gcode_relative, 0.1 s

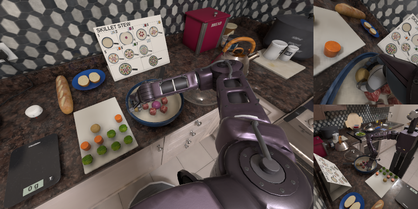R 501 -140 26, 0 0 -100, 99 17 0, 34, tips 13 16 105, 20 63 105, 6 62 105, -9 36 47, -18 35 43. Base. Camera 116 -40 539, 54 -30 -79, -50 -87 0

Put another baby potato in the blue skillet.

G91 G1 X0.0 Y0.0 Z0.0 A0.0 B0.0 C0.0 S19.6
M100 (thumb) -1.0 -5.0 1.0
M100 (index) 0.5 3.3 0.6
M100 (middle) 0.1 2.4 0.8
